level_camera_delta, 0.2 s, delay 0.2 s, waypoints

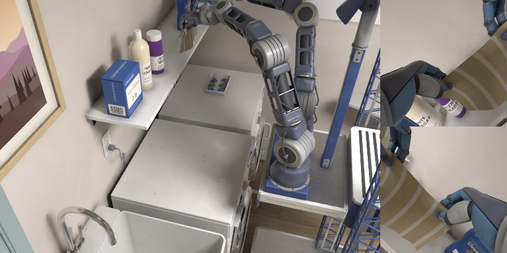R 16 719 1672, -53 85 -5, -84 -52 14, 0, tips 13 35 103, 18 48 105, 4 48 104, -11 44 103. L -28 719 1530, -40 86 31, 82 49 -30, 0, tips 14 -36 102, 17 -49 105, 3 -48 105, -11 -44 103. Camera 1377, -1 64 77, 100 1 0

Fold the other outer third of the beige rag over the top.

R523497462500500502499t502516493i499488495m500496498r500498499 L531498453501501502499t500488495i499510496m501504497r500499500
